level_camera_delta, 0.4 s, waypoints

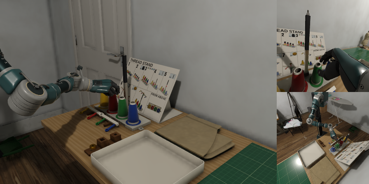R -140 441 1167, 41 76 51, 91 -41 -12, 24, tips 15 27 124, 24 66 125, 6 66 125, -10 40 66, -22 39 59. Base. Camera 1384, -1 35 94, 100 2 0

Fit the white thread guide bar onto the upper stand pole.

R455546515463459488501t500500500i500500500m499500500r500500500l500501500 B500500500
